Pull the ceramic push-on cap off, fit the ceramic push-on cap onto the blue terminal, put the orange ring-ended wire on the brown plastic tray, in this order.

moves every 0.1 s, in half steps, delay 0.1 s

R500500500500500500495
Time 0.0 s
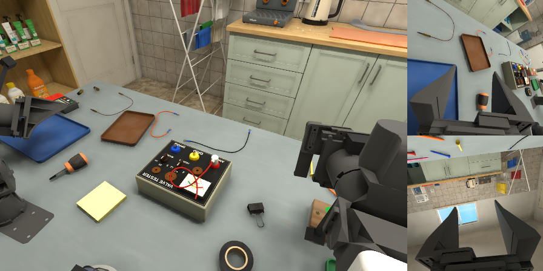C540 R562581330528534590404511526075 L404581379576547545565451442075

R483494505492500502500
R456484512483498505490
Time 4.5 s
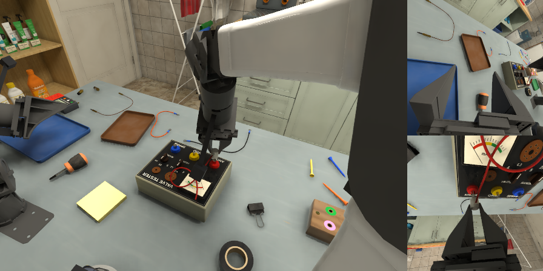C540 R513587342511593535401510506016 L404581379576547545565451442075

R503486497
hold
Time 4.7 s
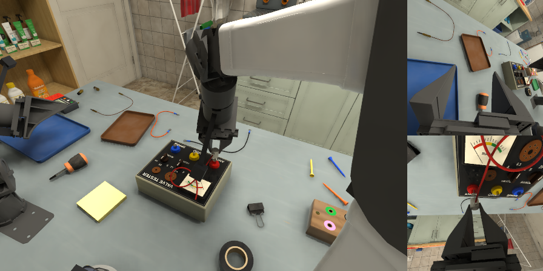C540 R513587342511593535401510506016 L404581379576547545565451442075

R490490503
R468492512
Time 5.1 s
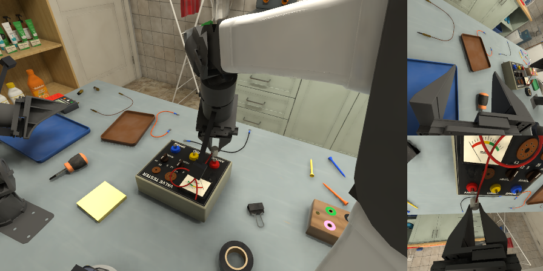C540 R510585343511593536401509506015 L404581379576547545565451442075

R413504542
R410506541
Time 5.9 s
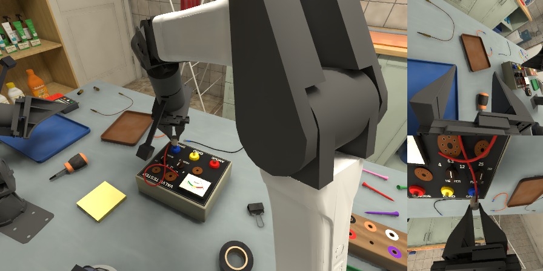C540 R489588354511593535401509506015 L404581379576547545565451442075

R497510505
hold
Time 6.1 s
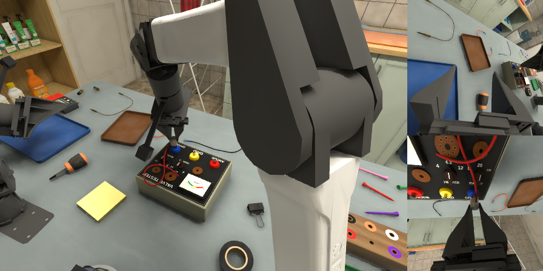C540 R489588354510593536401509506015 L404581379576547545565451442075

hold
hold
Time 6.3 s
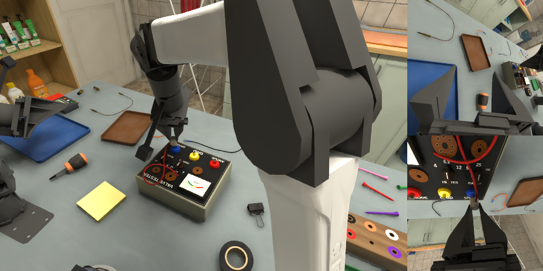C540 R488589354510593536401509506015 L404581379576547545565451442075

R505508503
R509512503
R507516502
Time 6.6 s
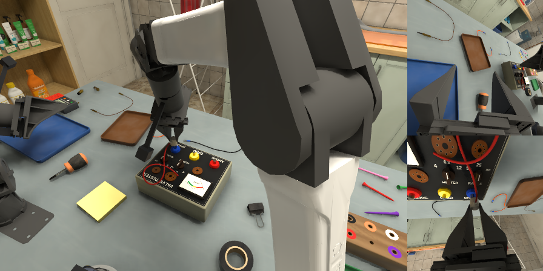C540 R489589355510593536401509506015 L404581379576547545565451442075

R507518502
R502514499
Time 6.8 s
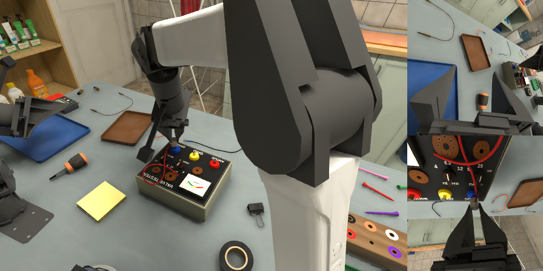C540 R489590355511593536401509506015 L404581379576547545565451442075

hold
hold
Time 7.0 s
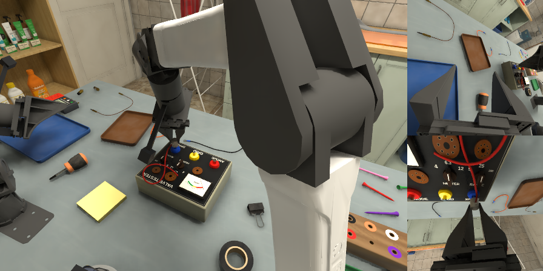C540 R489590355511593536401509506015 L404581379576547545565451442075

R502526499496500499500
R503542497493502498500
R503554497
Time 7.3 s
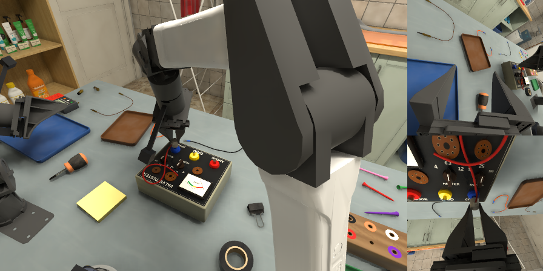C540 R489591355511593536401509506015 L404581379576547545565451442075

R505566496491502497500
R505576496488502495500
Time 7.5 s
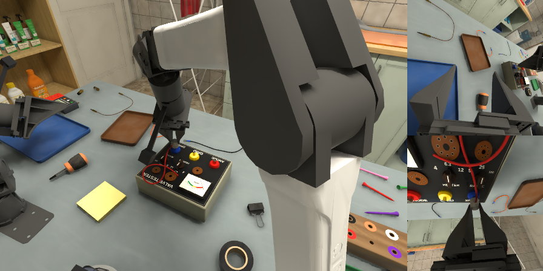C540 R489591355511593536401509506015 L404581379576547545565451442075

R503586497486502496500
R504594499484504495500
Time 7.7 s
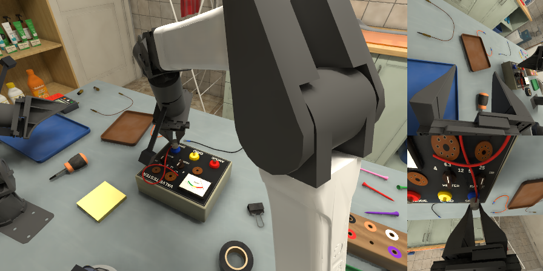C540 R489592355511593536401509506015 L404581379576547545565451442075

R504594499
R506596498
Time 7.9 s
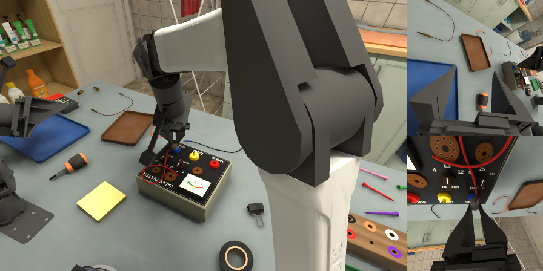C540 R489592355510593536401509506015 L404581379576547545565451442075

R506590498
R506564498489502497500
R506536500493502498500
R504514499497502499500
R504496499
R504492499500500500500
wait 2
R504498499500500500518
R504504499
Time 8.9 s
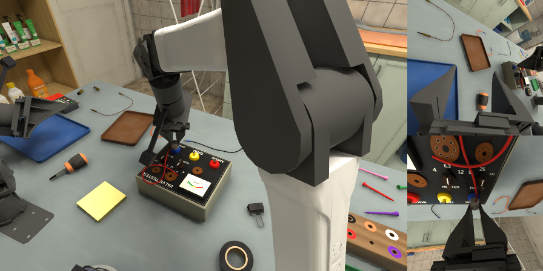C540 R489592355510593536401509506015 L404581379576547545565451442075

R503506497
hold
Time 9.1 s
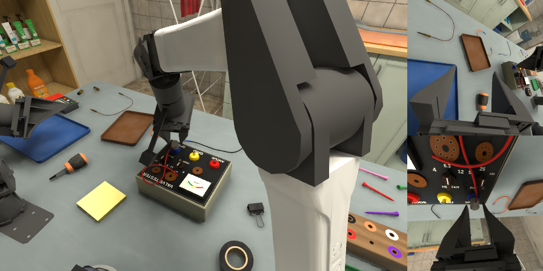C540 R489593355510593536401509506033 L404581379576547545565451442075

hold
R503498501
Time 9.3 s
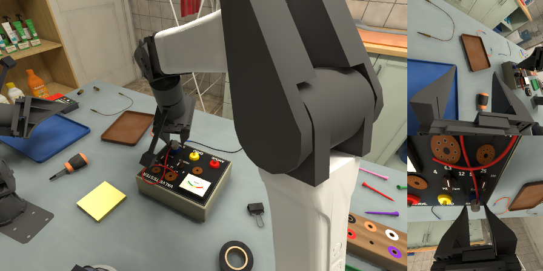C540 R489593355510593536401509506033 L404581379576547545565451442075

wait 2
R500470500500500500503 L516500510510520518496
R503442497500500500507 L533500517522540535492
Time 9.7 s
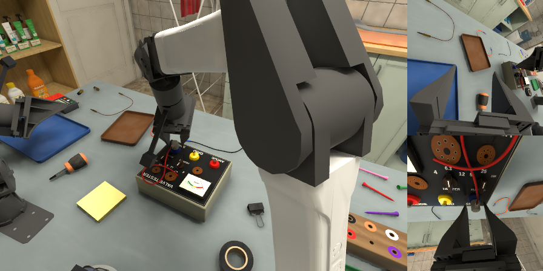C540 R489593354510593536401509506033 L404581379576547545565452441075

R522418483 L546500525531560551500
R540414462503500501504 L551502528537568557495
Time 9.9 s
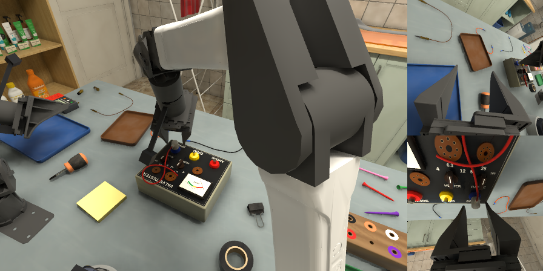C540 R490588354511593535401509506040 L407581381576553538561464430067

R565420440 L555504529540574561500
R578428429503500501504 L555504529542576558496
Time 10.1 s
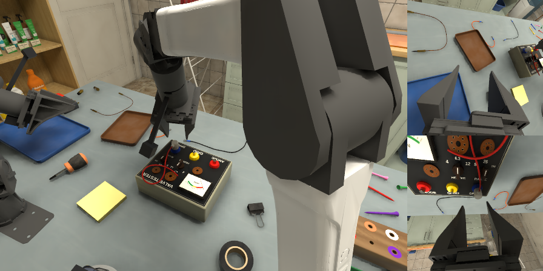C540 R494581351510593536401509506044 L412581383573562529549482415062

R587444416 L558506530543578558500
R584456415 L559510534545580555495
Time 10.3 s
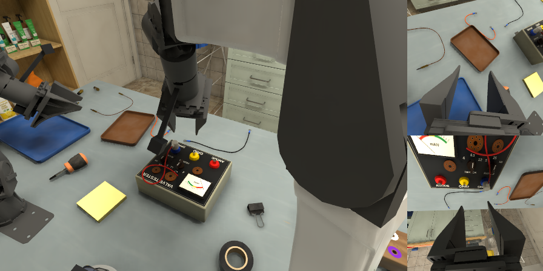C540 R503574343510592537401508506048 L418581386565574520524505403058

R571468427 L558512536544580553500
R555476447 L558514536544580551495
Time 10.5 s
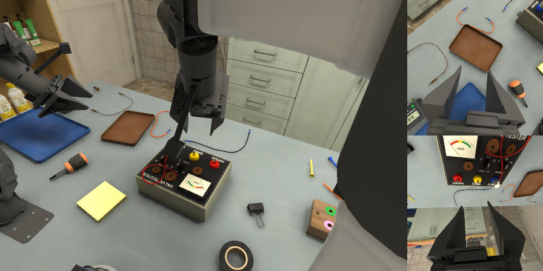C540 R508571338510592537401508506048 L422582388559579517505517402053

R533484466 L559516540545580551500
L563516541547582548494
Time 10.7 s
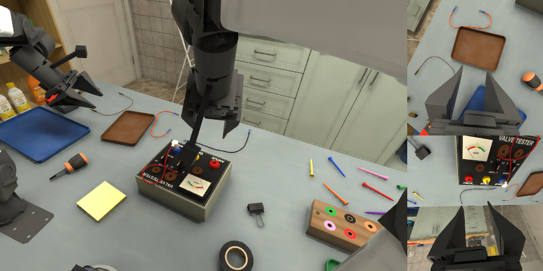C540 R512569334510592537401508506048 L426583391550585514479528406048

L564518543547582548500
L564520543547582548495
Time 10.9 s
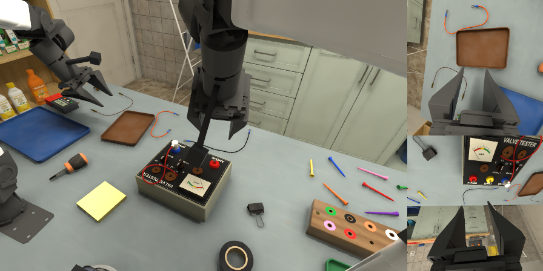C540 R513569333510592537401509506048 L432585395541590516453536419042

L565522545547582548500
L568524548546582546494
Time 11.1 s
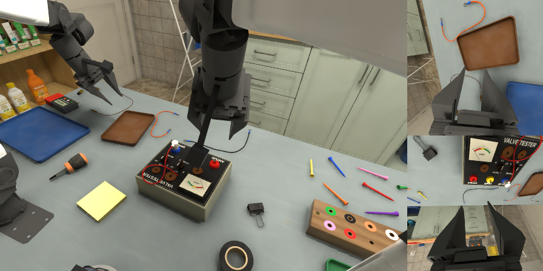C540 R513569333510592537401509506048 L437586398532593520430537439037

L570526549548582546500
L572528548548580546494
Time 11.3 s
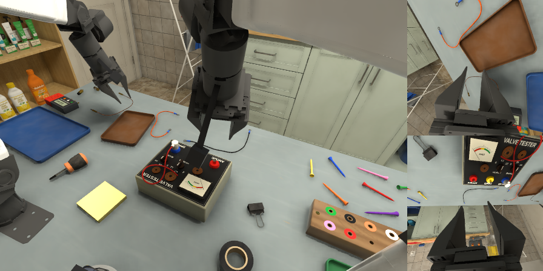C540 R513569333510592537401509506048 L443588402525593526413533463031

L571530547548578546500
L569530545545572542497
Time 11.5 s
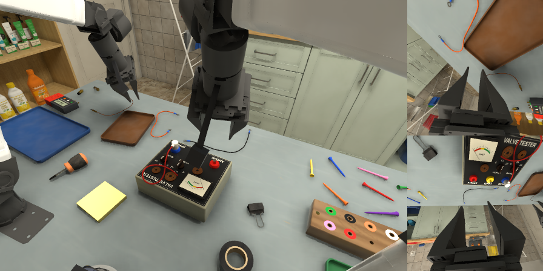C540 R513569333510592537401509506048 L449591406519592534403524490025

L559526540539560536500
L546520532529544526500
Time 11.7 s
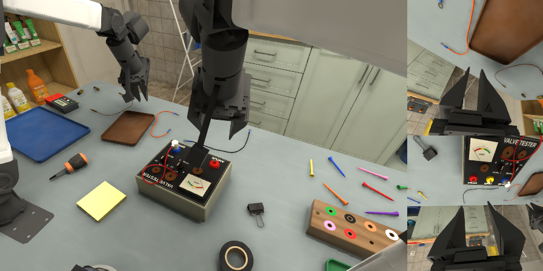C540 R513569333510592537401509506048 L454594410516589543402511513022

L529512520517528515500
L516504510509514508500
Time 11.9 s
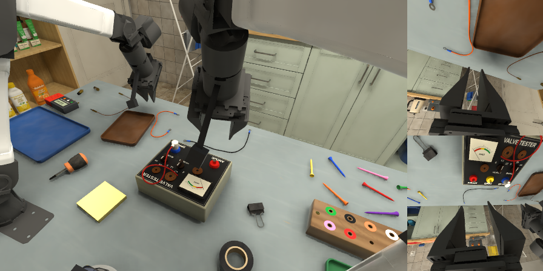C540 R513569333510592537401509506048 L458595412515587548403503526022

L508500506
hold
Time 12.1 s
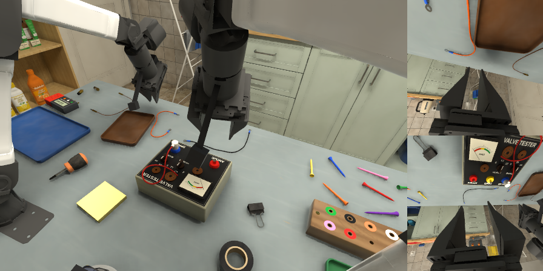C540 R513569333510592537401509506048 L459595413515586549404500529022

L504504505
L506516506501500497500
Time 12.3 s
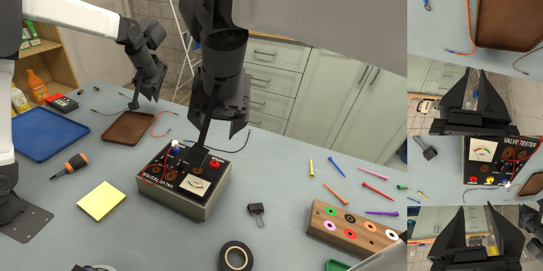C540 R513569333510592537401509506048 L459595413515586549404500529022

L507530510501498496500
L509546510498498494500
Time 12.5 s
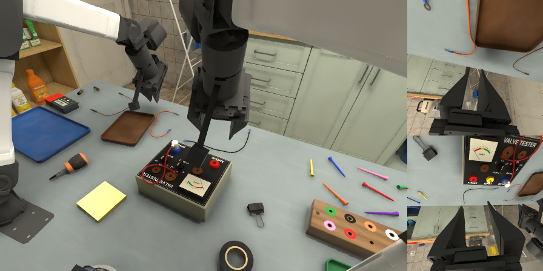C540 R513569333510592537401509506048 L460597414516585550404502528022

L506554506
L501552504
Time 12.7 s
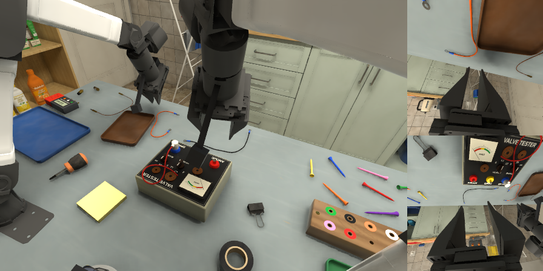C540 R513569333510592537401509506048 L460601415517585549404503528022

L499546503
L499536503
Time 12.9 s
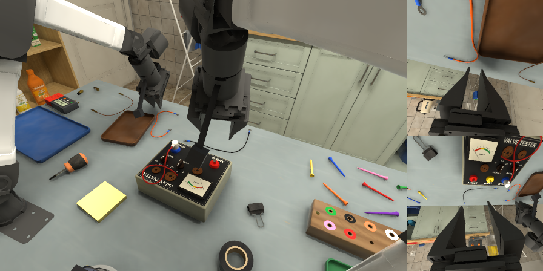C540 R513569333510592537401509506048 L460604415517585549404503528022

L500530500
L499526498
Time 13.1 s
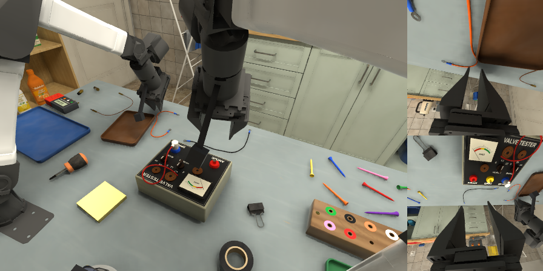C540 R513569333510592537401509506048 L461607415517585549404503528022

L497524499
L496520499
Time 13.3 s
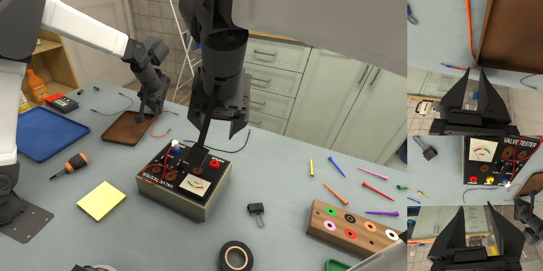C540 R513569333510592537401509506048 L461608415517585549404503528022

L497516499
L499514498497498499484
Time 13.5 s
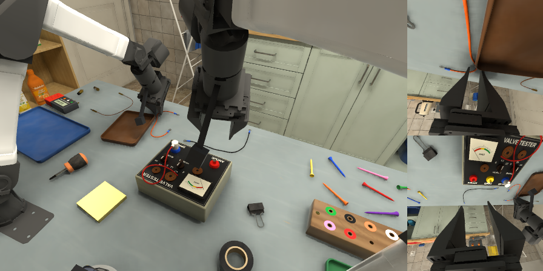C540 R513569333510592537401509506048 L461609415517585549404503528022

hold
hold
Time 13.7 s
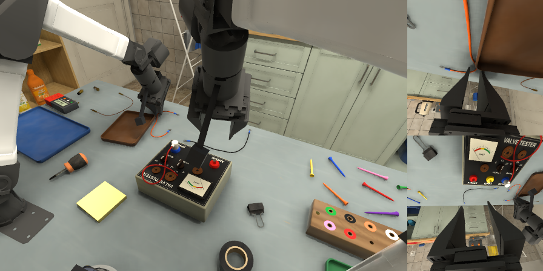C540 R513569333510592537401509506048 L461609415518585549404504528003

hold
hold
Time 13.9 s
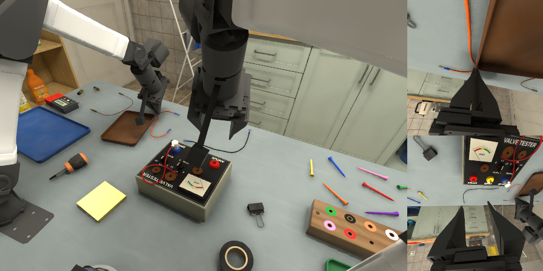C540 R513569333510592537401509506048 L461609415518585549404504528003

L497514499498500501500
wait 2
L497488499
L497460497
L495426497
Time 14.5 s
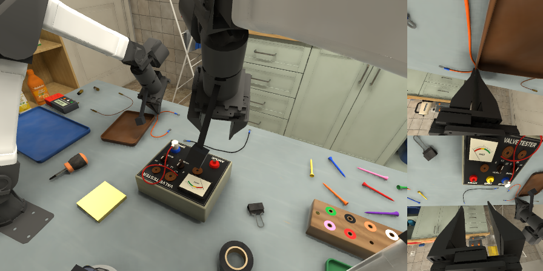C540 R513569333510592537401509506048 L461608415517586548404504528002

L496396499
L498378501
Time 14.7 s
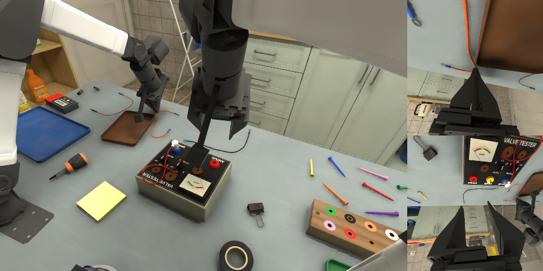C540 R513569333510592537401509506048 L460603414516587547404503528002

L497374499
L494378494
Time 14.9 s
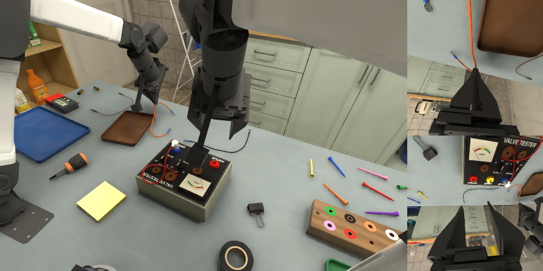C540 R513569333510592537401509506048 L460590414517586548404504528002

L489386491
L490404488
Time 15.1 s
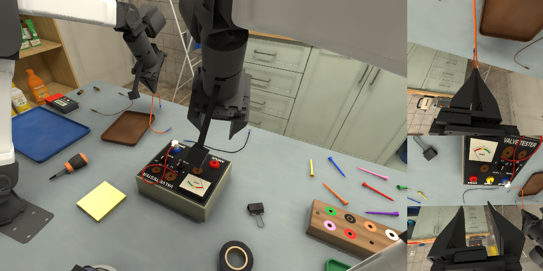C540 R513569333510592537401509506048 L460583414517586548404504528002

L493424490
L494450494
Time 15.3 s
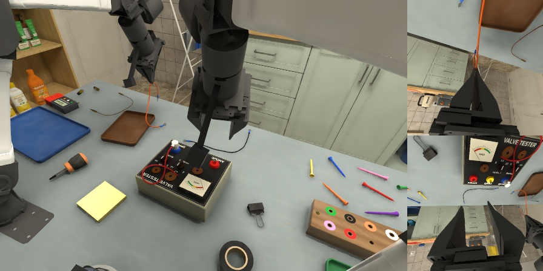C540 R513569333510592537401509506048 L459575413517586548404504528002

L495470497
hold
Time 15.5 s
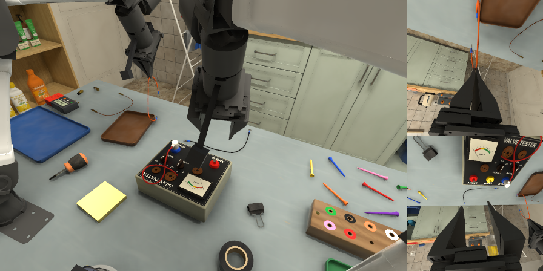C540 R513569333510592537401509506048 L458572412517586548404504528002

hold
hold
